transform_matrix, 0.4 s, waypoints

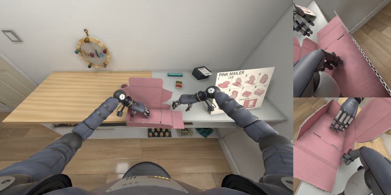R 511 -238 53, 2 15 -99, 16 98 16, 80, tips 15 0 124, 24 94 126, 7 94 125, -10 40 66, -21 39 59. L 469 48 16, 0 -1 -100, 7 100 -1, 85, tips 15 3 124, 21 -96 126, 4 -98 125, -12 -97 121, -28 -97 106. Base. Head 0 50. Camera 126 0 632, 64 0 -77, 0 -100 0
right matrix: -0.987 0.156 0.025 0.511 0.158 0.975 0.154 -0.238 0.000 0.156 -0.988 0.053; gripper: 0.080; thumb: 0.015 0.000 0.124; index: 0.024 0.094 0.126; middle: 0.007 0.094 0.125; ring: -0.010 0.040 0.066; little: -0.021 0.039 0.059
left matrix: -0.998 0.069 0.004 0.469 0.069 0.998 -0.009 0.048 -0.005 -0.009 -1.000 0.016; gripper: 0.085; thumb: 0.015 0.003 0.124; index: 0.021 -0.096 0.126; middle: 0.004 -0.098 0.125; ring: -0.012 -0.097 0.121; little: -0.028 -0.097 0.106
base: 0.000 0.000 0.000
head: 0.001 0.873

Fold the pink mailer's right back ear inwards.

right matrix: -0.987 0.156 0.024 0.511 0.158 0.975 0.154 -0.238 0.001 0.156 -0.988 0.052; gripper: 0.079; thumb: 0.015 -0.001 0.124
left matrix: -0.998 0.068 0.000 0.469 0.068 0.998 0.005 0.053 0.001 0.005 -1.000 0.006; gripper: 0.084; thumb: 0.015 0.003 0.125; middle: 0.003 -0.094 0.126; little: -0.028 -0.098 0.106
head: 0.003 0.872
